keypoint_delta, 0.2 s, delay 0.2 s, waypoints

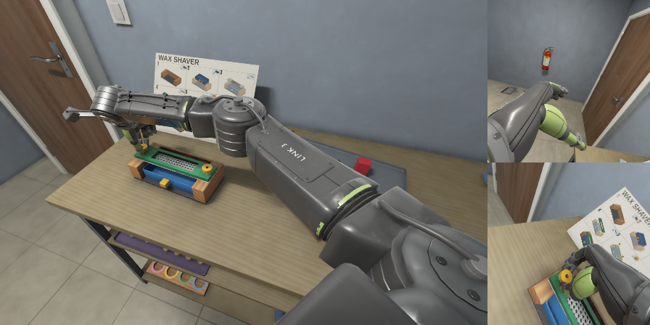R -316 421 518, 0 100 0, -16 0 99, 21, tips 14 25 124, 24 60 125, 7 62 125, -10 41 57, -22 41 51. L -462 26 132, -16 52 84, 98 19 6, 96, tips 15 12 123, 21 -106 124, 4 -106 125, -13 -107 122, -28 -104 102. Base. Head -35 43. Camera 518, 0 69 73, 100 0 0

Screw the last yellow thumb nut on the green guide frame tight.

R500500500491500514510500485t502520495i498491497m499489495r500501500l501500500 L501500500500499499500499500 B501501500
